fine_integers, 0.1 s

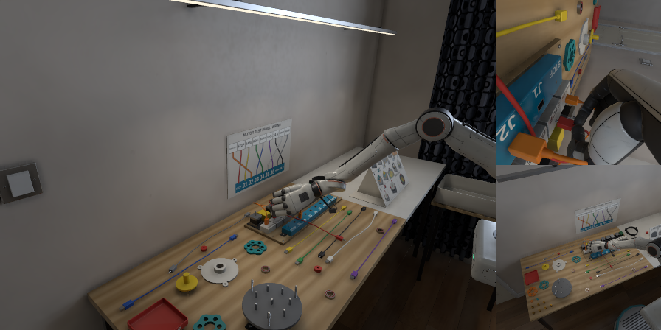R 891 165 77, 86 0 -50, 2 100 3, 0, tips 24 55 154, 26 75 157, 9 62 105, -14 57 93, -30 56 84. Base. Camera 292 1164 717, 56 -75 -35, -80 -60 1
89115,16519,7691,374,20985,204,0,2423,5474,15430,2641,7534,15673,920,6174,10483,-1388,5681,9330,-3002,5582,8410,0,0,0

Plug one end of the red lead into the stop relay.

89005,16380,6479,380,21049,176,0,2506,5854,15275,2735,7122,15490,915,6173,10186,-1390,5778,9089,-2984,5581,8201,-10,-27,-2
